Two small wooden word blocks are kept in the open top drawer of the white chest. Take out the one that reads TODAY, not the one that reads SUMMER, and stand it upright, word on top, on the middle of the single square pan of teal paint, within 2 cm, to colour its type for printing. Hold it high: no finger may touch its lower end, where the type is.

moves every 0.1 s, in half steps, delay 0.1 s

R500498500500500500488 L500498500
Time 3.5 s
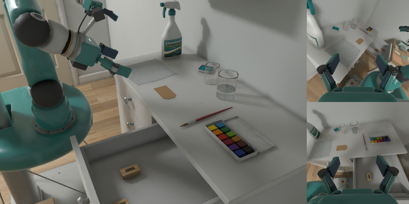C533 R476577412575554538540509409096e400536454 L451582541570537439448467421096e342542564

R497512493497500503500
R493534481493498509475
R491564471490498513500
R490588469488498513483
R489600472488500513500
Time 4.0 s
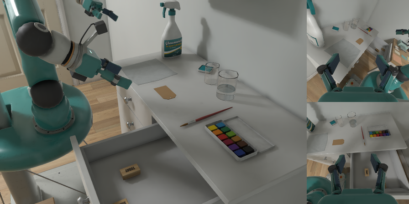C533 R474593406569563534540505409061e403536449 L451582541570537439448467421096e342542564

R490606474490500513485
R491608476490498513500
R491608478492498512493
R492608479491500510500
R492608479491500510500
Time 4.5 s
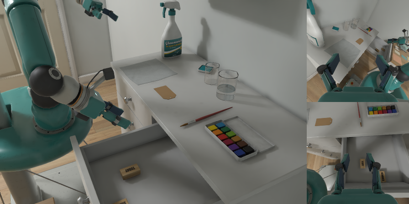C533 R472623400562572530541502409048e409537436 L451582542570537439448467421096e342542564

R493600481493500509500
R494590483493500509500
R495576487494500507500
R497560493495500504500
R501544497497500503500
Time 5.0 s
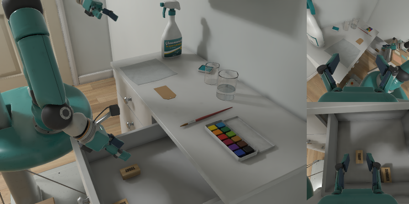C533 R471644397558577527541500409048e417542421 L451582541570537439448467421096e342542564

R504528500
R505514502
hold
R500498500
hold
hold
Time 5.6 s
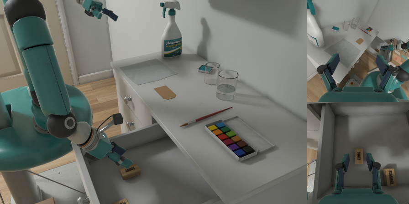C533 R471648397557578526541500409048e418544418 L451582541570537439448467421096e342542564

hold
hold
R500494500
hold
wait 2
R504520499501500497500
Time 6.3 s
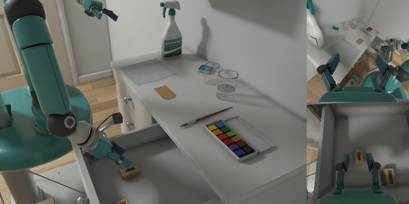C533 R471648397557578526541500409048e418543418 L451582541570537439448467421096e342542564

R511540500502500495500
R513544501502500495500
R512536504
R508528505
R507522506
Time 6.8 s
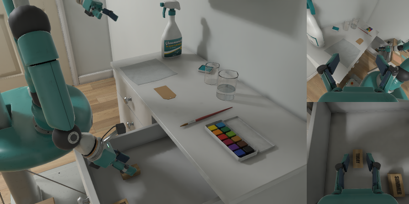C533 R474658398560575527542500409048e423549409 L451582542570537439448467421096e342542564

R503512503
hold
hold
hold
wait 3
R500500500
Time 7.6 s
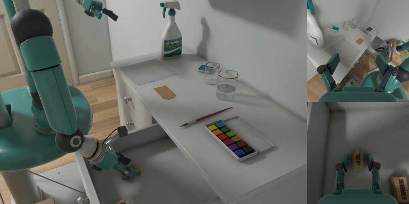C533 R475660398560576527541500409048e424550408 L451582541570537439448467421096e342542564

R500502500500500500476
R500502500
hold
hold
hold
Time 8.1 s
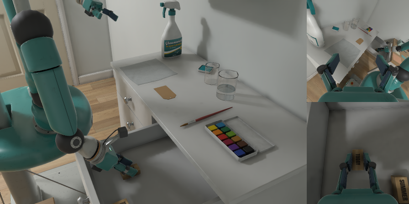C533 R475660398560576527541500409031e424551408 L451582542570537439448467421096e342542564

hold
R500494500
R502474499500500500490
R503450501
R506426510
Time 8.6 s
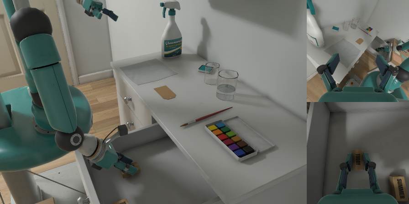C533 R475655398560576527541500409031e422548412 L451582541570537439448467421096e342542564

R511410524500498500500
R521408543500494500500
R528414562502492499500
R534418571502492499500
R535422574502494499500
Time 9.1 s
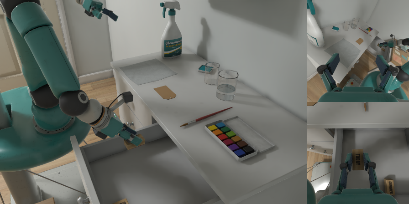C533 R481632411558576529546500411031e410539430 L451582541570537439448467421096e342542564

R539430579502494499500
R542438582502492499500
R545448588502492499500
R547458593502492499500
R552470596502492499500
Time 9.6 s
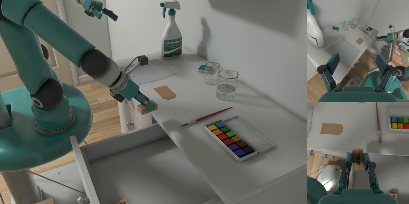C533 R494616436555576534552500415031e399538430 L451582542570537439448467421096e342542564

R555480597502492499500
R555488599502494499500
R554494601502494499500
R554498601502494499500
R556500601502494499500
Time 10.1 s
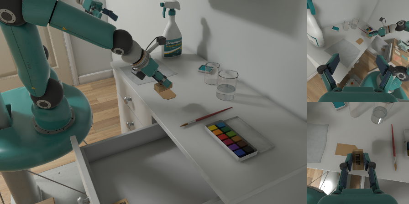C533 R508614460554576537557500418031e413541424 L451582542570537439448467421096e342542564

R556500601502494499500
R555500599502492499500
R555502599502492499500
R559504597500494500500
R562504594500494500500
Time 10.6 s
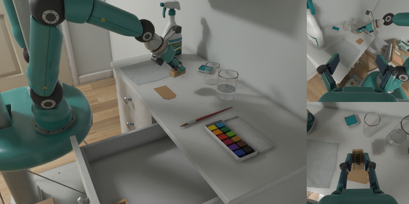C533 R523614487552576540562500421031e434544432 L451582541570537439448467421096e342542564

R567504590502494499500
R573506583502494499500
R578508579500494500500
R581512572500494500500
R580518561500494500500
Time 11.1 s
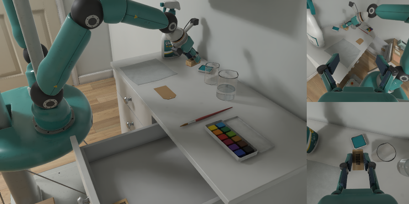C533 R543615509549576543566500425031e455553448 L451582542570537439448467421096e342542564

R566526548
R550532536
R535530523
R520524514
R508512505
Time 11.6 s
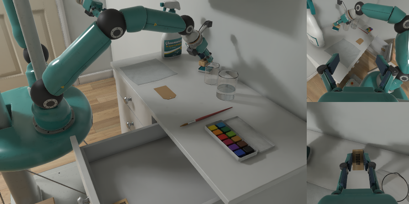C533 R556622518548576544567500426031e466564458 L451582542570537439448467421096e342542564

hold
R499500498500498500500
R499500498
R499498498500500500500
hold
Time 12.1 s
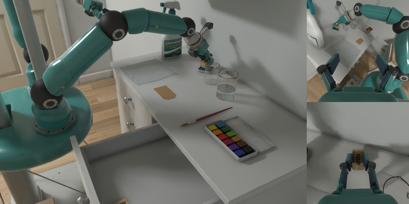C533 R556623518548576544567500426031e466565458 L451582542570537439448467421096e342542564

hold
R500498500
R500502500
R498506501
R498508501
R500508500
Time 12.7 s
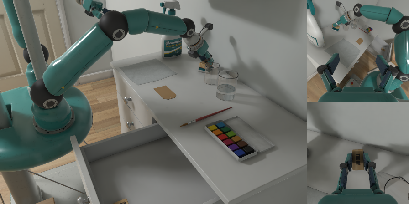C533 R556625518548576544567500426031e467565458 L451582542570537439448467421096e342542564

R500506500
R500506500
R498506501
R497506499
R497510499
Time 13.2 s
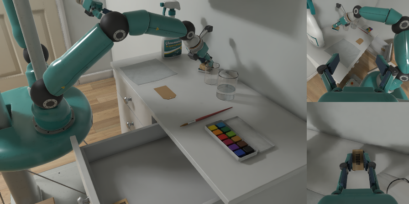C533 R556626518549575544567500426031e467566458 L451582542570537439448467421096e342542564

R497512499
R500498500
hold
hold
hold
